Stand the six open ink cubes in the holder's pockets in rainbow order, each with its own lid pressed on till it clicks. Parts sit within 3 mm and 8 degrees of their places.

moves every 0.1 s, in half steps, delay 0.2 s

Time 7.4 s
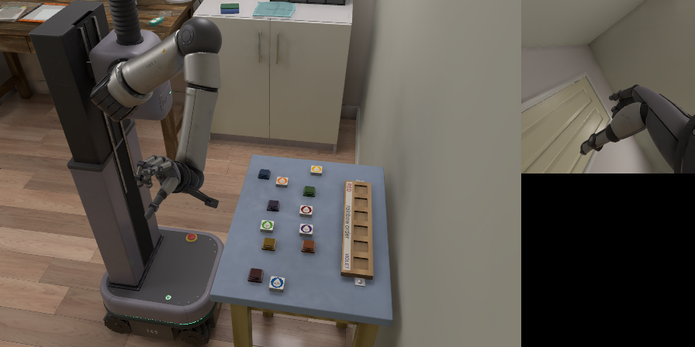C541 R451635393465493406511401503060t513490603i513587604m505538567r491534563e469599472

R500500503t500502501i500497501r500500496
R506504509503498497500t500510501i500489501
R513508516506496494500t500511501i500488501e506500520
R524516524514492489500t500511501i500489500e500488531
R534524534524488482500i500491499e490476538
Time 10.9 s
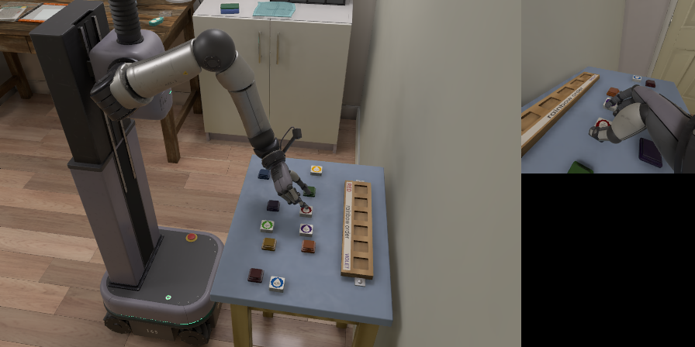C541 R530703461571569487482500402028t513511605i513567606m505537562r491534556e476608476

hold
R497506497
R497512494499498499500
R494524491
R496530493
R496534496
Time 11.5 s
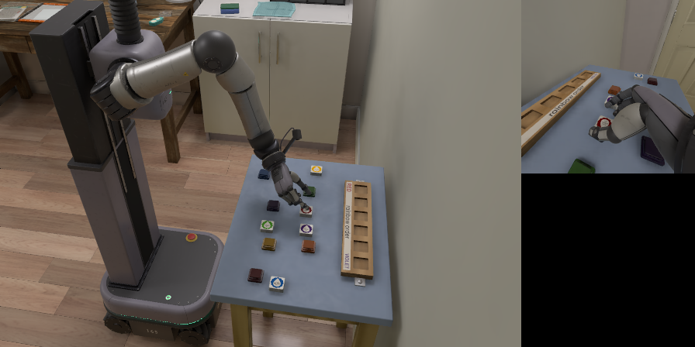C541 R529705460572569487483500401028t513511605i513567606m505537562r491534556e476609476

R497532497
R497526500
R499518501
hold
hold
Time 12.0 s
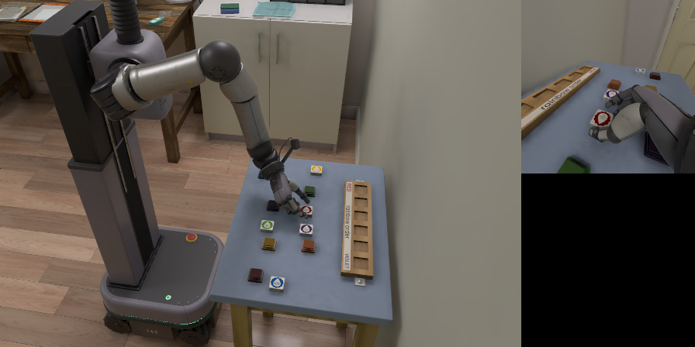C541 R529712459572568487483500401028t513511605i513567606m505537562r491534556e479615476

hold
R499500501
R499502501
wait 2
Rt499505500i500496500
Rt499506500i500495500
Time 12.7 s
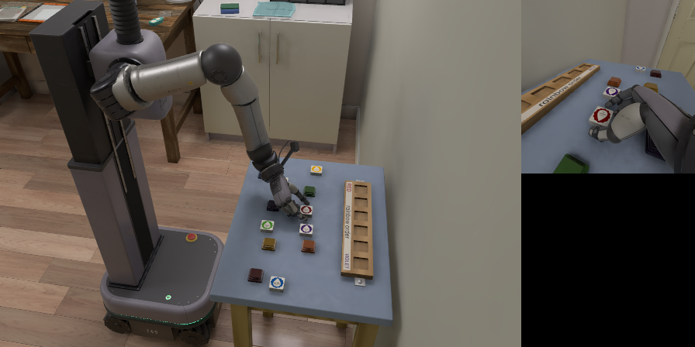C541 R529713459572568487483500401028t513511605i513567606m505537562r491534556e479615476

hold
Rt499507499i500493499
Rt501520495i502480495m500500498r500500498
Rt502531489i504469489m500500497
Rt501523493i503478493r500500497
Rt500514497i502486497m500500497
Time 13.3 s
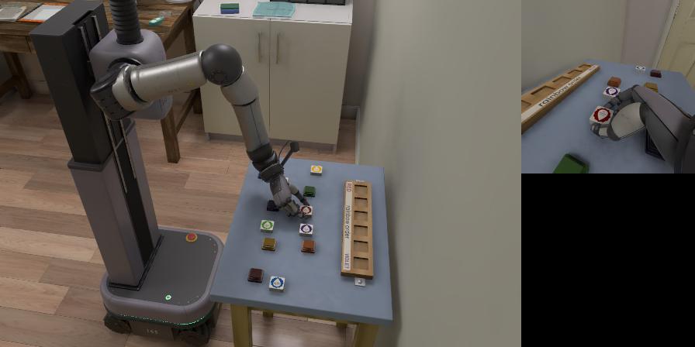C541 R529713459572568487483500401016t514520604i513560605m505537561r491534555e479615476

Rt500506499i501494499r500500498
Rt499501500i499498500m500500497r500500498
R500496503r500500498
R499484501m500500498r500501498
R496470496t499502500i500498500m501500500r500501499
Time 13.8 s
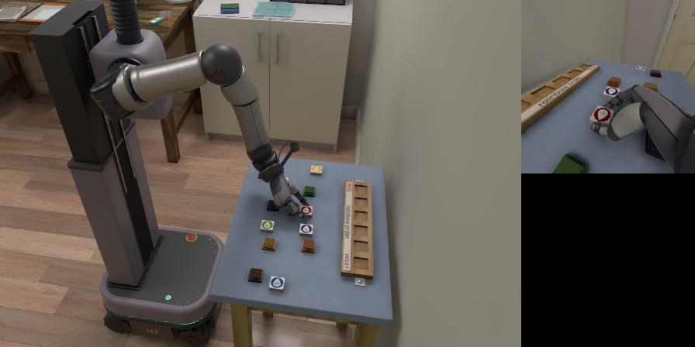C541 R529713459572568488483500401017t514519604i513561605m505537557r491534551e479615476

R483454477t500501500i500499500m500500501r500500501
R468450456m500500502
R448458428t500501500i500500499m500500503r500499502
R433472406r500500502
R423486393t500500499m500500502r500500502
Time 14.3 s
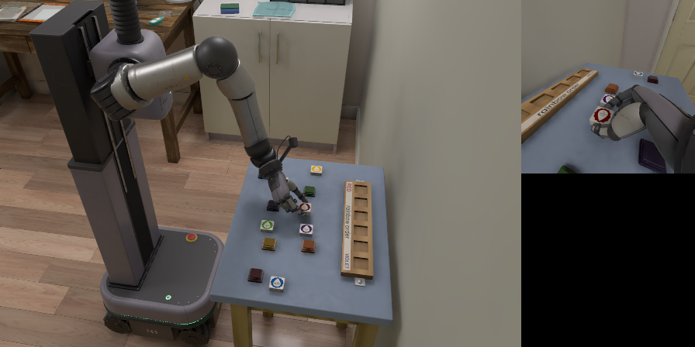C541 R526706455572568488483500401019t513518605i512561606m505537557r491534551e474607472

R420494388t500501499i500499500
R419498386t501503499i501496500
R419498386t501506499i501493499m500500498r500500498
R419500386t501508499i501492499m500500497
R420500391
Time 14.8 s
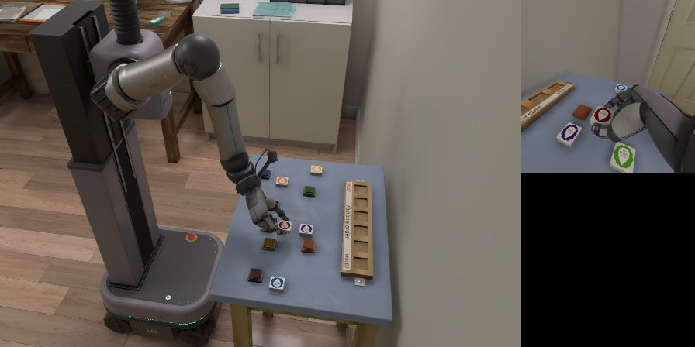C541 R510703432572568488483500401018t513518604i513561605m505537560r491534553e465603456

R427504401t500507499i500494499m500500497r500500498
R438510415t500505499i500495499r500500498
R457518439t500503500i500497500r500501498
R473522462m500500501r500501500
R486518483
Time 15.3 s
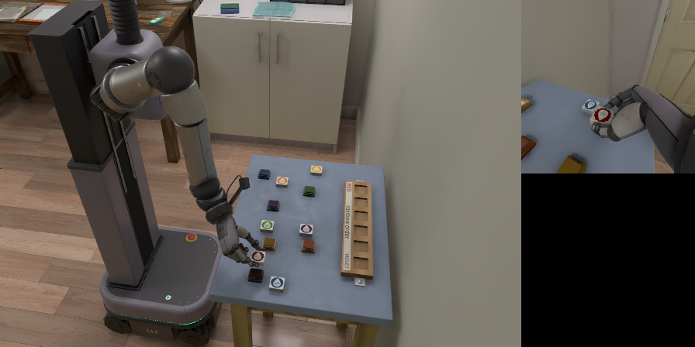C541 R495704410572568488483500401017t513519604i512561605m505537555r491534550e455604443

R494508494r500500501
Rt500502500i501497500m500500501
Ri501498500m500500501r500499501
Rt500501500i500499500m500500502r500499502
Rm500500502
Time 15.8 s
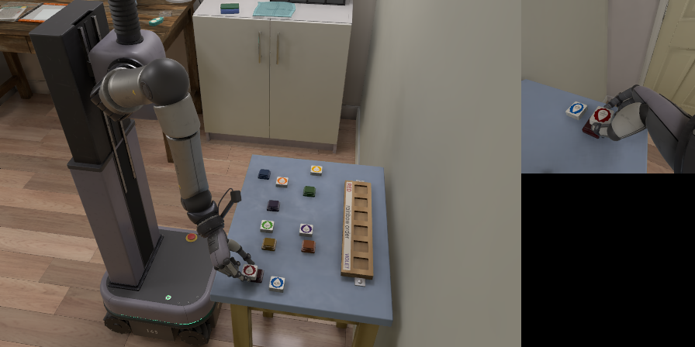C541 R492707406572569488483500401018t513518605i513561606m505537557r491535550e455606440

R507500504499500499500t500501500m500500502r500500502
R520504511i500499500m500500502r500500502
R524508513499502499500
R518510510t500501500
R507510507i500499500m500500501r500500501
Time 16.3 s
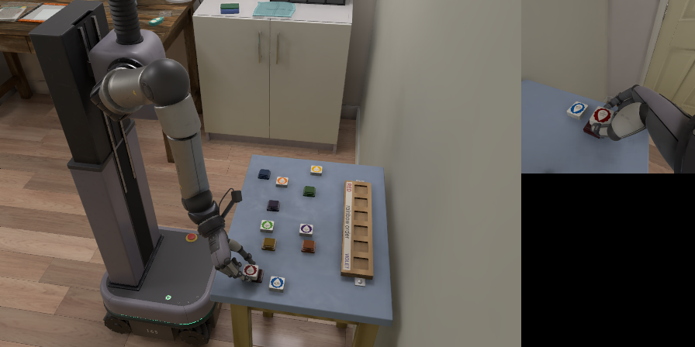C541 R494708407572568487483499401019t513518605i512562606m505537560r491534553e456607441

R501508504
R500508503
R500508503m500500501
hold
R499502501
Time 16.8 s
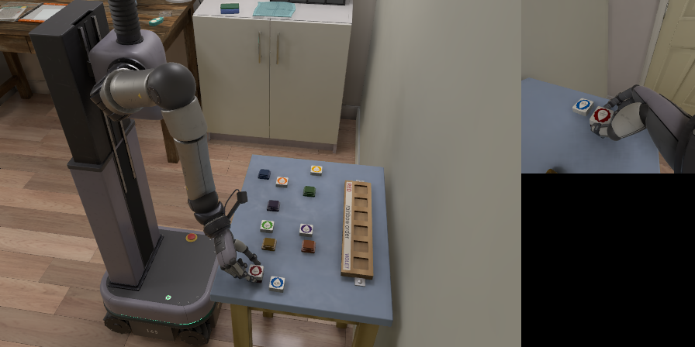C541 R496710408572568486482499402019t513518605i512562606m505537561r491534554e458610441

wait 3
Rt500500499i500500499
Rt500500499i500500499
Rt500499500i500501500
Rt500498501i500502501
Rt500496501i500504501
Rt500496500i500504500
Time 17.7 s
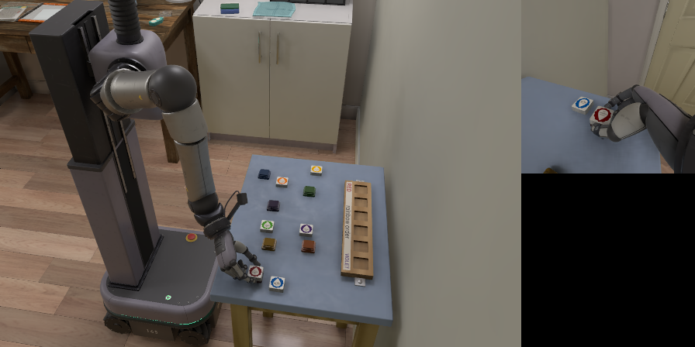C541 R496711408572568486482499402021t513516605i512564606m506537561r491534554e458610441

Rm500500501r500500501
Ri500500499
R501496501
R501490501
R500482503
R500478511506500497500
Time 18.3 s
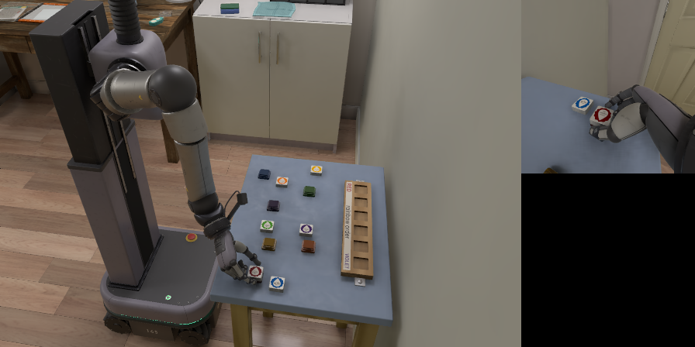C541 R496710408572568486482499402026t513513605i512566605m505536562r491534555e458610441

R501476521513500496500
R504482533517500494500e483474506
R505490537517500494500
R504504527513500496500
R503518514
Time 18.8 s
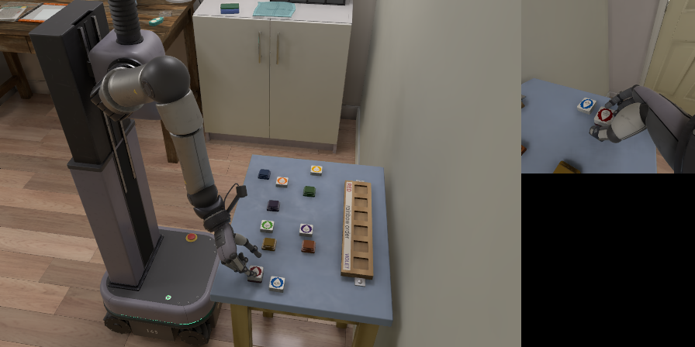C541 R496707412574567492482507402026t513513605i512566605m505536562r491534555e455605442

R501532504
R500542503
R501542504i498501501
hold
R503518503i494504501
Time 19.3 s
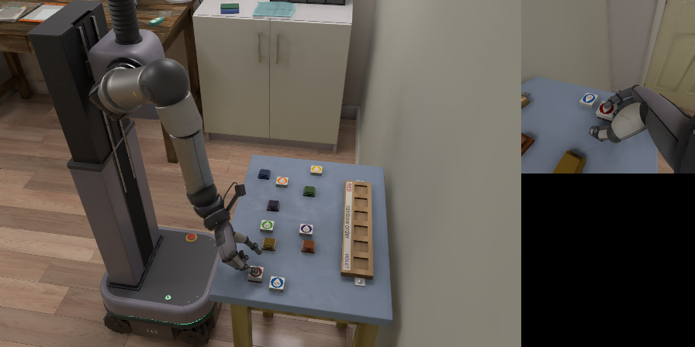C541 R496709414576565492482508402024t513513605i517563604m505536562r491534555e456608440

R504500501
R504488501i492504501
R503482500506500503500i493504501
R497486489499500504500i495504500
R495494475491500503500i496503500
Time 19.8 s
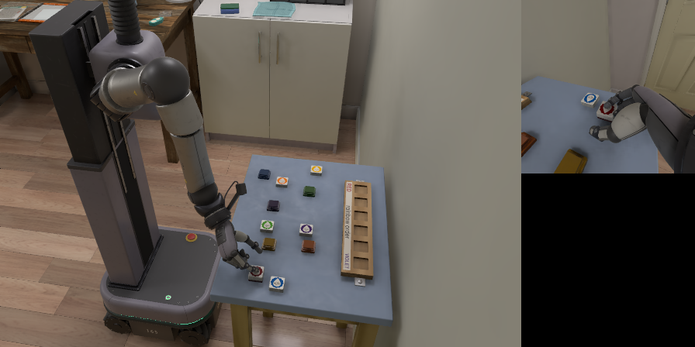C541 R497707414575566493482510402025t513513605i512565606m505536562r491534555e455605441

R493506467486500503500i500500499
R495520469483500503500i501498499
R496524479i502498499
R499522490
R499512499
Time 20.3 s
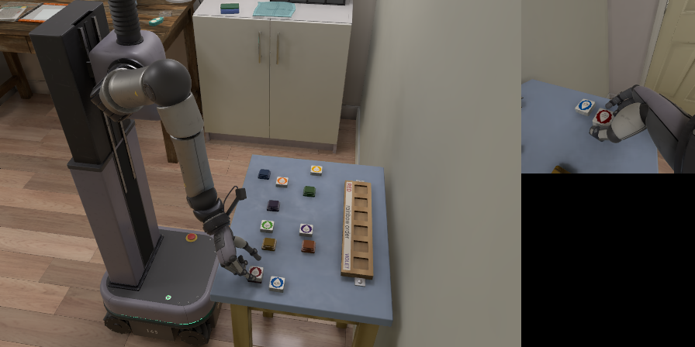C541 R496709408573567488482501402026t513513605i512566605m506536562r491534555e457609441

R499506501
hold
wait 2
Rt500505500i500495500
hold
Rt500501500i500499500
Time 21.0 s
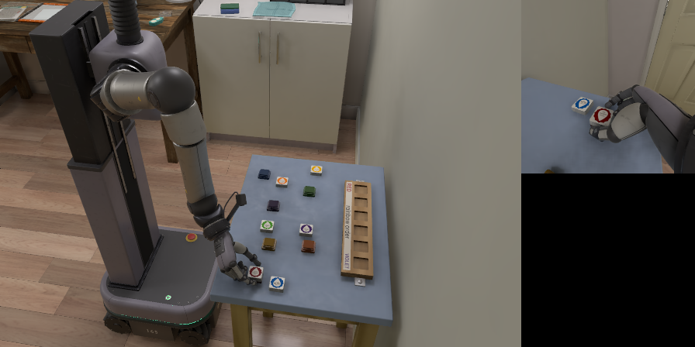C541 R496711408573567487482500402026t513513605i513566605m506536562r491534555e457611440

Rt500509499i501491499m500500499r500500499
Rt500501500i500499500m499500500r500500501
Rt500511498i501490498m500500499r500500499
Rt501520494i502481494m500500497r500500498
Ri502482495
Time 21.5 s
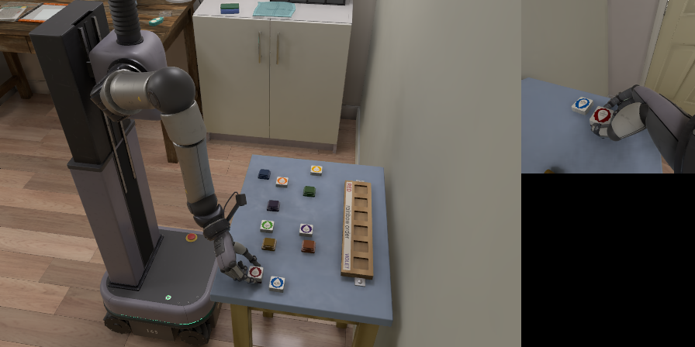C541 R496711408573567487482500402018t513518605i513561605m505536562r491534555e457611440

Rt502515497i502485497m500500497r500500498
Rt501510498i502489498m500500497r500500498
R500490503t501507499i501492499r500500498
R500478503t500505499i500495499m500500497r500500498
R506458509499500501500t500504499i500496499r500500498
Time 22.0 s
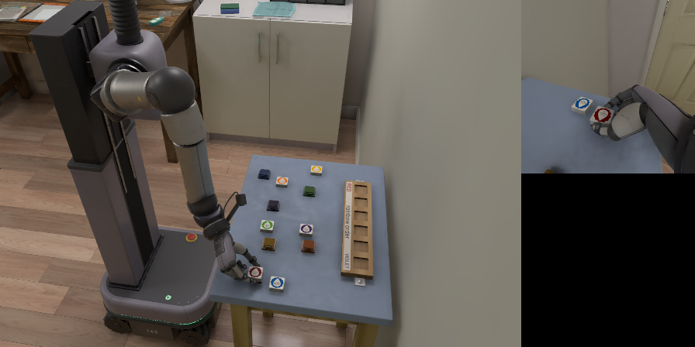C541 R496711408573567487482500402016t513519604i513560605m505537557r491534552e457611440

R517440517t500503500i500497500m500500499r500501498
R535434536497500503500t500502500i500498500m500500501r500501500
R559440560497500503500t500502500m500500503r500500501
R580458578497500503500t500501500i500498500m500500503r500499502
R594476590497500503500i500499500m500500503r500499503e555486589
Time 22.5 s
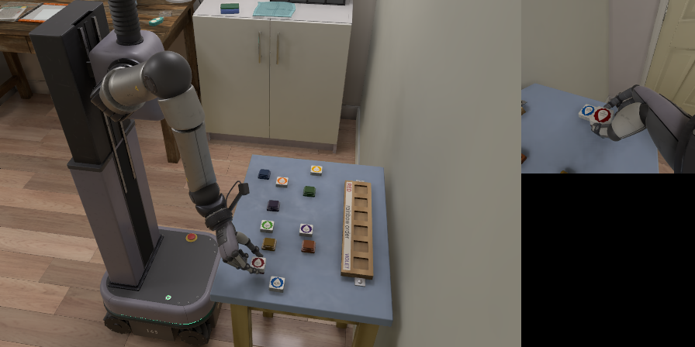C541 R500700412573567486482499402018t513518605i512561605m505537556r491535550e457601448

R597490593
R597498595499500504500m500500502
R596500597r500500501
R596498597r500500501
R596498597499500501500t500501500m500500501
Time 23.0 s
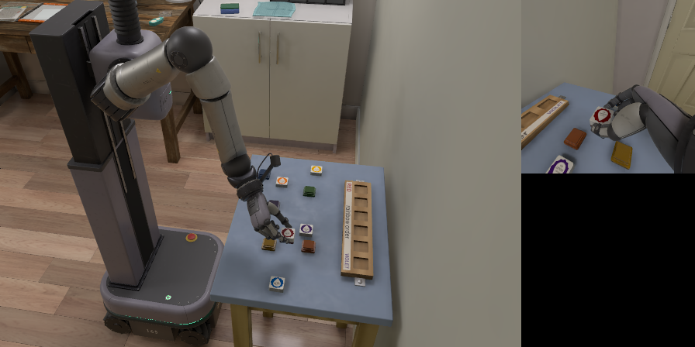C541 R519697429571569485482497402019t513518605i512561606m505536560r492534553e468600466

R596498597497500503500
R596498597
R596498597497500503500
R596498597r500500501
R596498597500500503500m500500501
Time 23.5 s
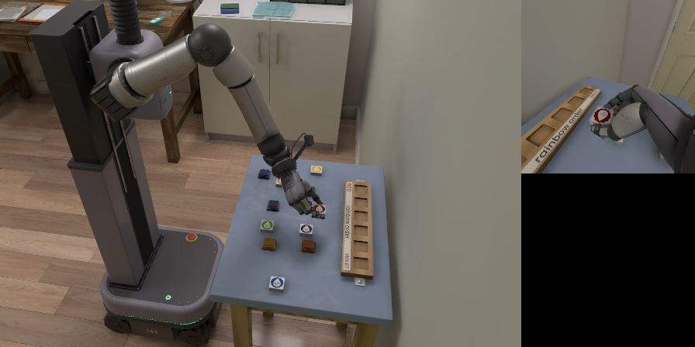C541 R541697451570570484482495402019t513517605i512561606m505536561r491534554e475607480

R596500594500500503500
R594504593499500504500
R586512584
R574524573
R553532554499500501500
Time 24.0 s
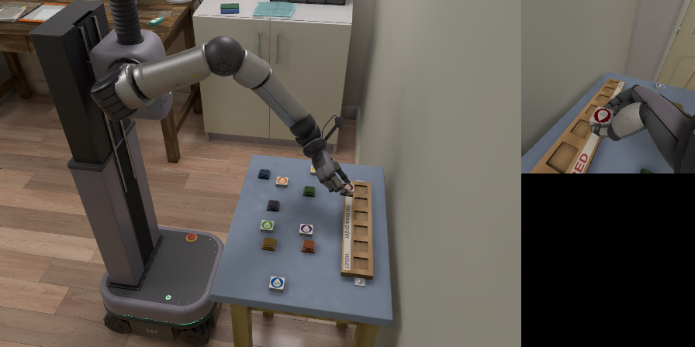C541 R560698469568571483482494402019t513517605i512561606m505536561r491534555e482621488

R532536533
R514530514
hold
hold
hold
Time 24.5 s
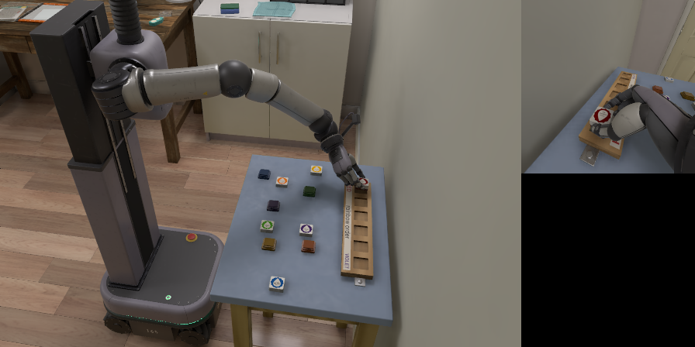C541 R569705478567572482482493402019t513517605i512561606m505536561r491534555e484635493

hold
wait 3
R497496500
hold
hold
hold
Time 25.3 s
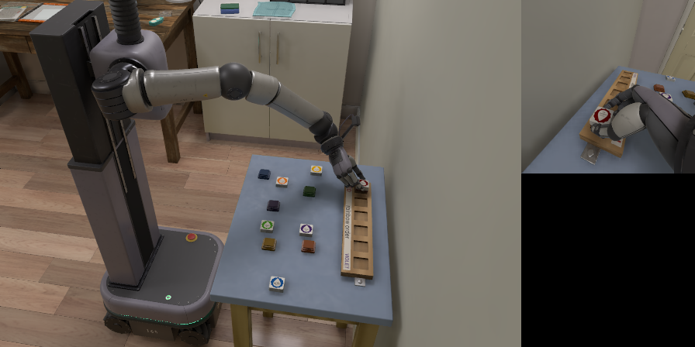C541 R569705478567572483482493402019t513517605i512561606m505536561r491534555e484635493

R497502500499500501500
R496504501496500501500
hold
R497504503
R500502503
R501502504
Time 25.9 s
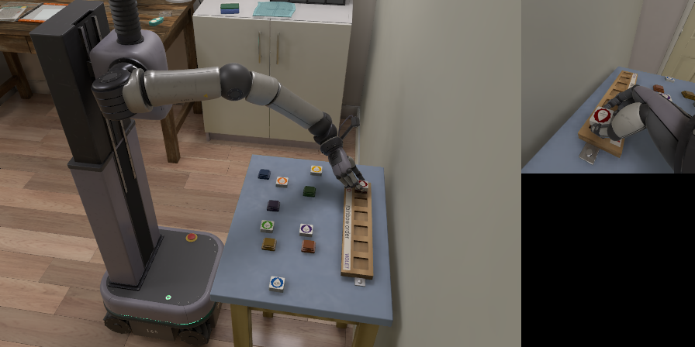C541 R569706478567572481482491402019t513517605i512561606m505536561r491534555e484636493

R501502504501500499500
R500502503503500497500
R496504499506500492500
R494506497510500487500e499488482
R494506497510500485500
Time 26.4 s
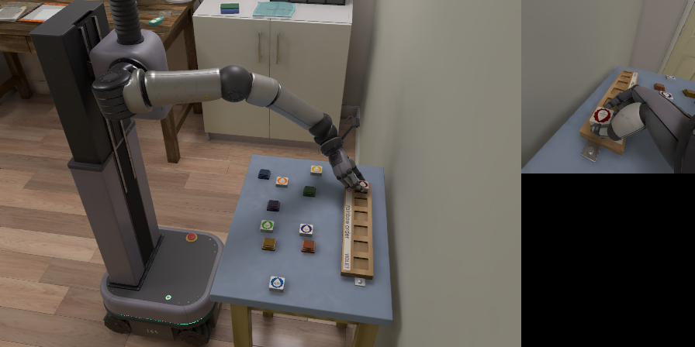C541 R569707478569571483482494402019t513517605i512561606m505536561r491534555e484636493

R493506499509500489500
hold
hold
hold
hold
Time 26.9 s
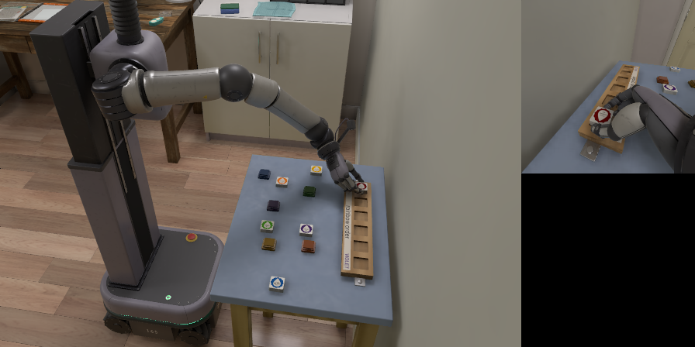C541 R568708478573567486482499402019t513517605i512562606m505536561r491534555e484635491

Rt500501500i500499500
Rt500501500i500500501
Rt500498500i500502500
Rt500497500i500503500
R500498500t500495500i500504499
Rt500497500
hold
Rm500500501
R497490503i500499500r500500501
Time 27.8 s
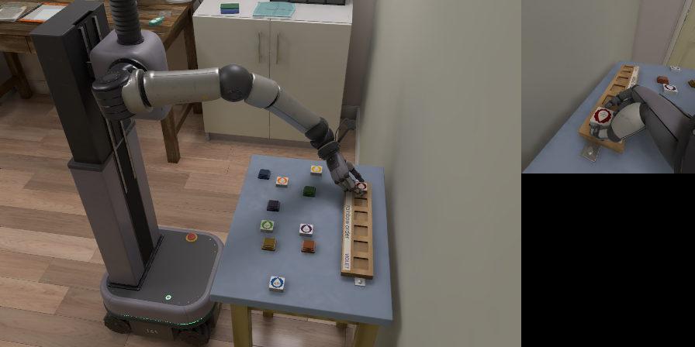C541 R568708478573567486482499402025t512513605i512566605m505536562r491534555e484635491

R496478501i500499500
R483468506
R460464508
R432468517
R405474521
R388484523500500503500e477420497
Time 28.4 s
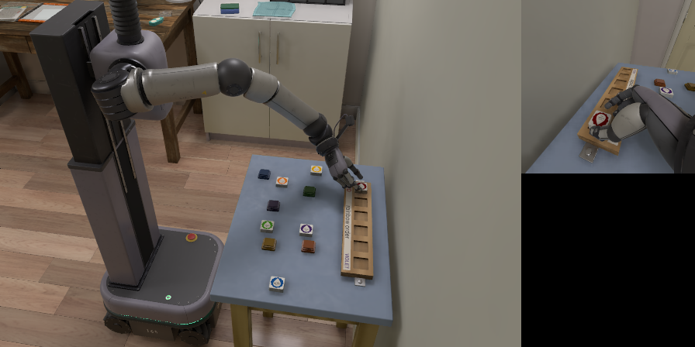C541 R563703479573567486482500402025t512513605i512565605m505536562r491534556e483626490

R378492525e479434487
R374496526
R373498527501498501500
R375500527
R378504528500498503500
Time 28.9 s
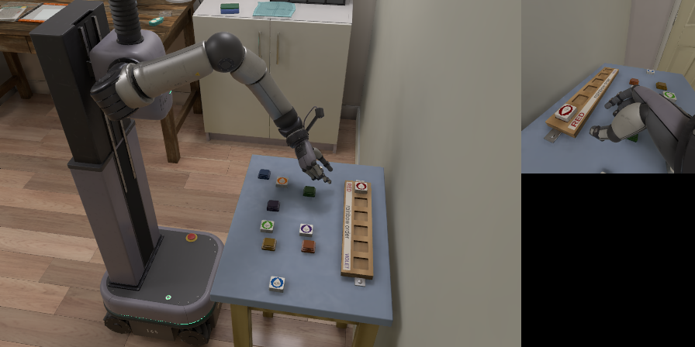C541 R541701483572568486482500402025t512513605i512565605m505536562r491534556e478611490

R387514525500500503500e493486507
R405524521e506510494
R431532515e513524493
R460536508500500503500
R480530506
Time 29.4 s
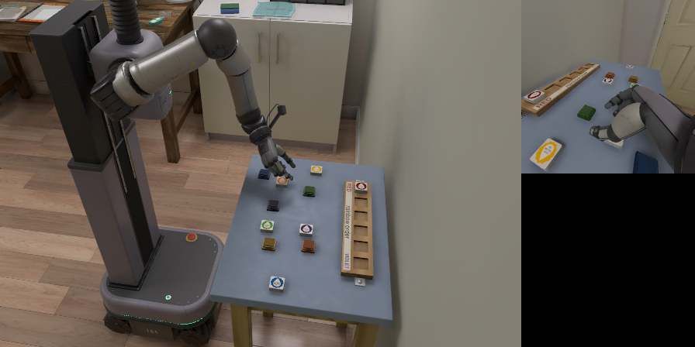C541 R518704488571569487483500402025t512513605i512565605m505536562r491534556e477609490

hold
hold
hold
hold
hold
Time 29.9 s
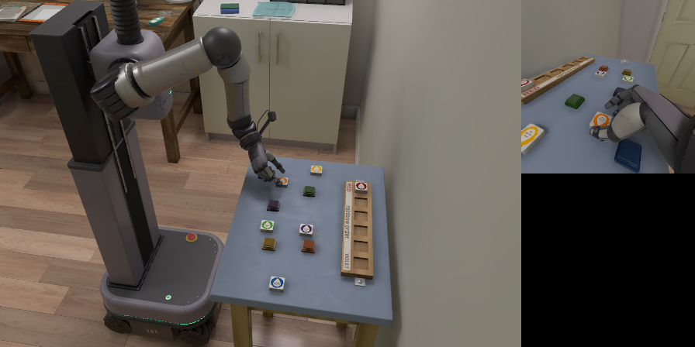C541 R514708489571570487483500402025t512513605i512565605m505536562r491534556e478612491

hold
R501500501
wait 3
R500504500
R501510499
R501516499
R500518500
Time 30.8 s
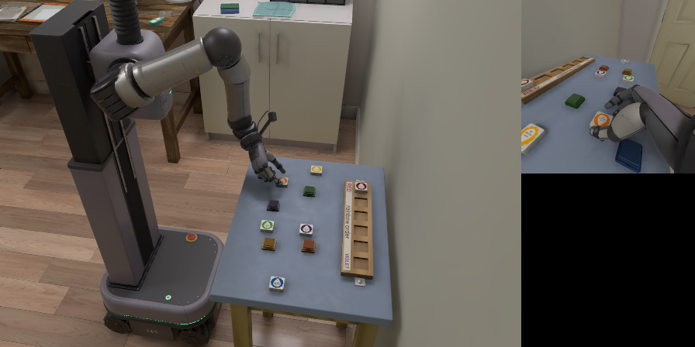C541 R514709489571570487483500402025t512513605i512565605m505536562r491534556e479613491

R499516501
R499512501
hold
R500502500
hold
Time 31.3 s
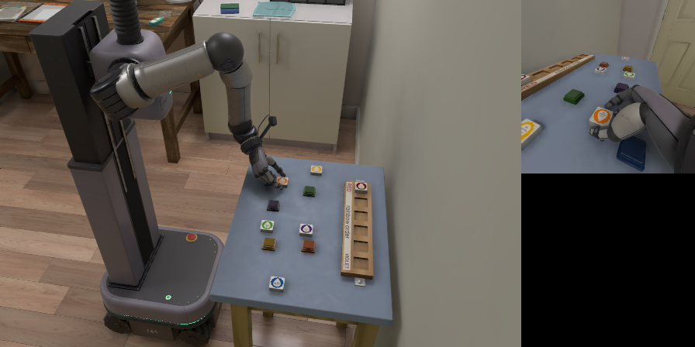C541 R514712489571570487483500402025t513513605i512565605m505536562r491534556e480616492

hold
Rt500504499i501497500
Rt501516497i502486498m500500498r500500498
Rt502528492i503474492m500500497
Rt503534486i504467486r500500497
Rt502525491i503475491m500500497
Rt501517496i502483496m500500497r500500498
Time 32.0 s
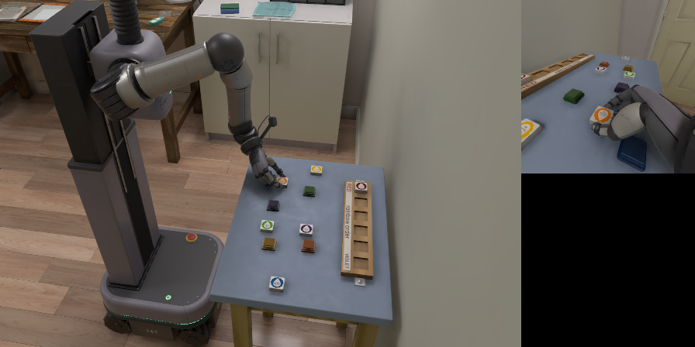C541 R514712489571570487483500402015t513520604i513559605m505536560r491534554e480616492

R499490501t500507499i500491499r500500498
R500478500t500504499i502495499m500500497r500500498
R501464487t500503499i501496499r500500498
R504452465t500502500i501498500m500500498r500500498
R510452434t500501500i500499500m500501499r500501499
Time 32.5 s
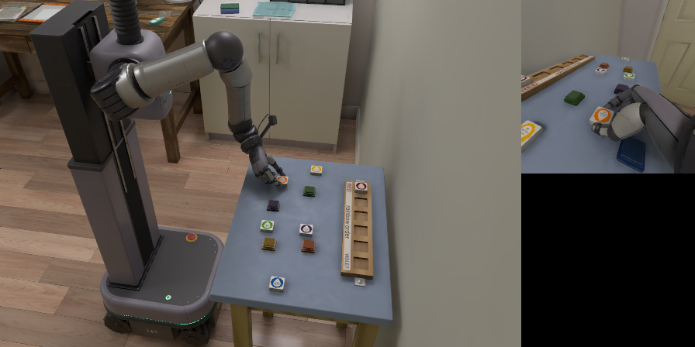C541 R515709488570570487483500401017t513518604i513560605m506536555r492534550e479613491

R518462404t500503500i500497500m500501501
R522478383
R523490370t500505499i500495499
R523496367t500504500i500496500r500500501
R522498366t500503500i500497500m500499501
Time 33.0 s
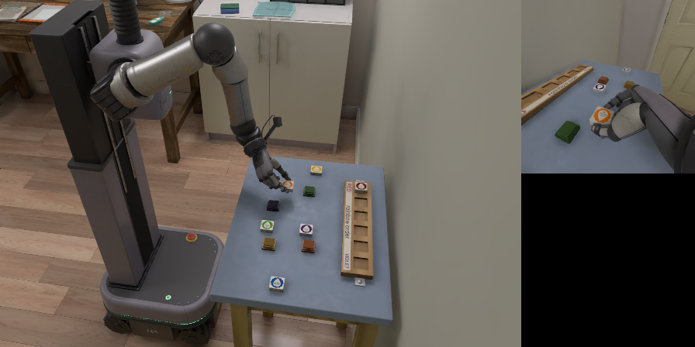C541 R518703469570570488483500401018t513518604i513561605m505537556r492535550e474605478

R523498367t500502500i500498500m500499502r500500502
R522500369m500500503r500499502
R522504377t500502500r500499502
R518508390t500501500i501499500m500500502r500499502
R513514417
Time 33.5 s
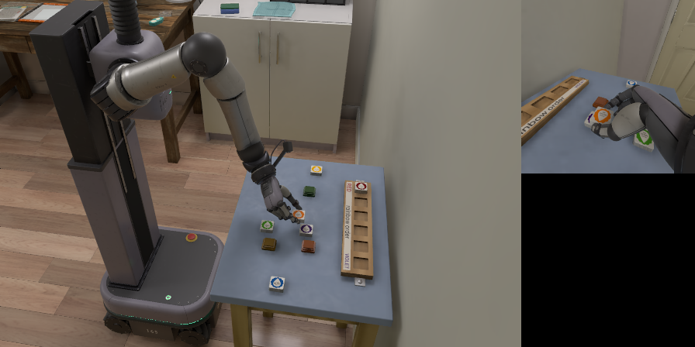C541 R523703441570570488483500401018t513518605i512561606m506537559r492534552e471605464

R507520445m500500501
R503520472m500500501r500500501
hold
Rm500500501
hold
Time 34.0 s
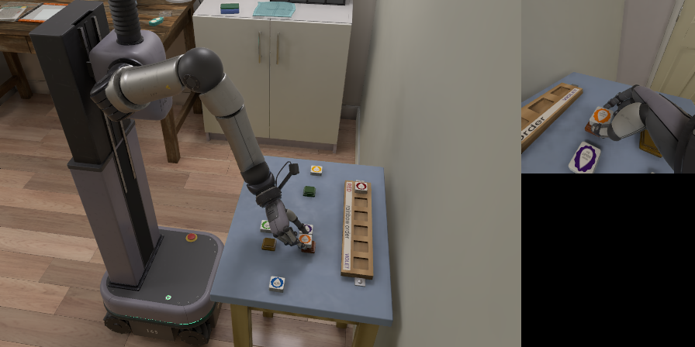C541 R525707428570570488483500401019t512518605i513561606m506537560r492534554e470610457

hold
hold
hold
R501498504r500500501
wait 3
R497498503
hold
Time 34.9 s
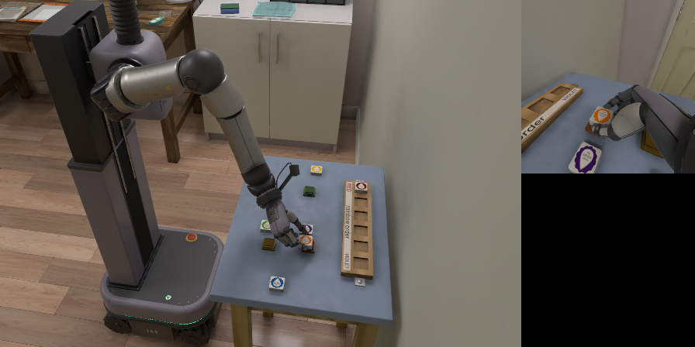C541 R526707429570570487483500402019t512518605i513561606m506537561r492534555e470610458

hold
R507500504501502499500
R516504507503504497500
R516508507
R510510504
R503510503500502500500
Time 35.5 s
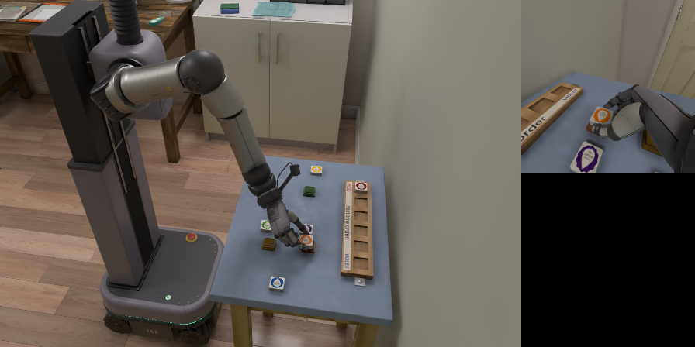C541 R527708429571569487481501402019t512518605i513561606m506537561r492534555e471611458

R500508503
R500506503
R500504503
hold
hold
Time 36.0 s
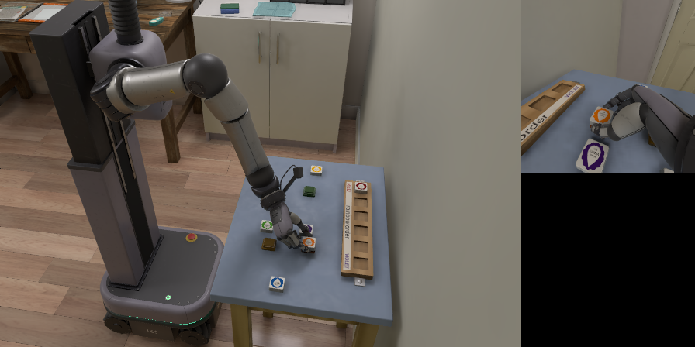C541 R528710429571569487480501402019t512518605i513561606m506537561r492534555e472613458

R499500501
hold
hold
hold
hold
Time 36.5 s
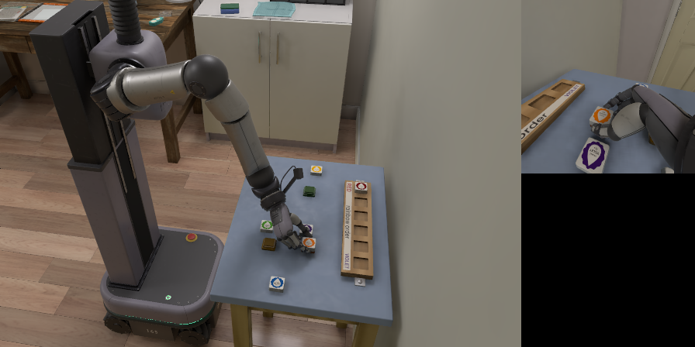C541 R528710429571569487480501402020t513517605i513562606m506537561r492534555e472613458

hold
Rt500501500i500499500
R500498503t500499500i500501500
Rt500498500i500503500
Rt500496500i500504500
Rt500495500i500505500
Rt500497500i500503500m500500501
Ri500501500
R499496501
R499490501r500500501
R499482504
R501476513506498497500
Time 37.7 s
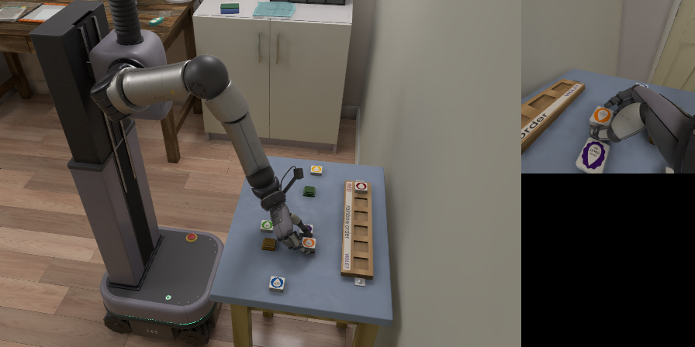C541 R528710429571569487480501402026t512513605i513566606m506537562r492534555e472613458

R501476524509498494500
R503482534513498493500
R503492537514498492500
R504506527
R501518516
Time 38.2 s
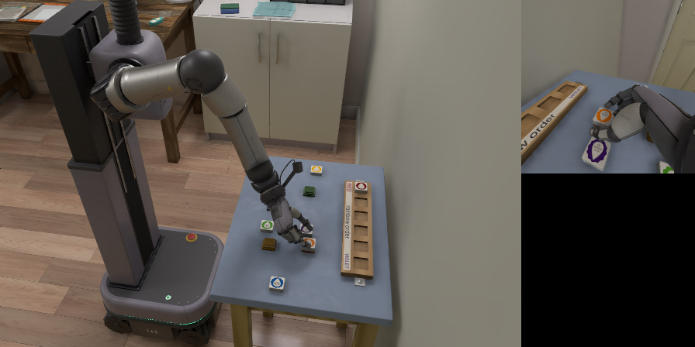C541 R528706434573568492482508402026t512513605i513566606m506537562r492534556e470609458

R500532506
R499540504
R500542503
R503536503i496501500
R504518501i494501500
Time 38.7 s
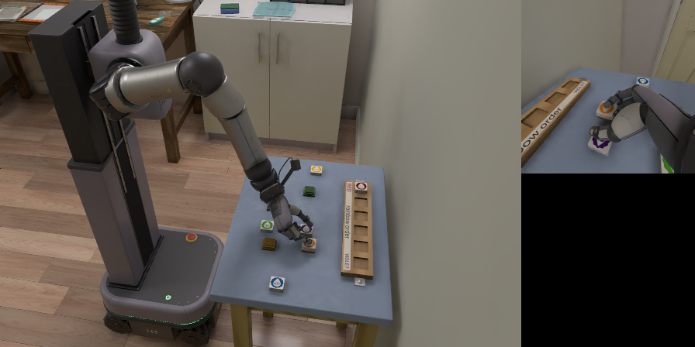C541 R528708435575565492482509402025t512513605i517565606m506537562r492534556e472613457

R506500503i492501500
R504488501
R503482500i493501499
R497486489500500503500i495500499
R493492476491500503500
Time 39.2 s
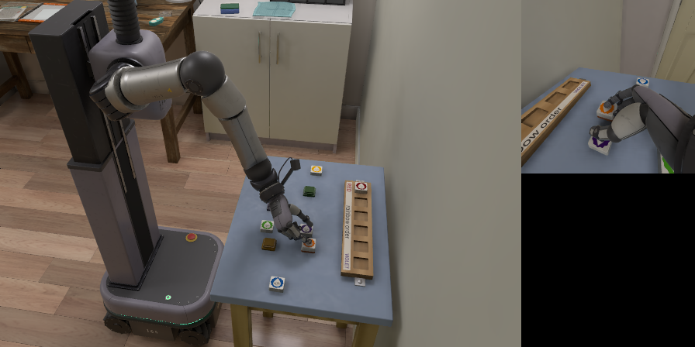C541 R529707436575566492482509402026t512513605i513566606m506537562r492534556e470610458

R493506467486500503500i500499500
R495518469483500503500i501499500
R496524479
R496522490i501500500
R496514499497500500500
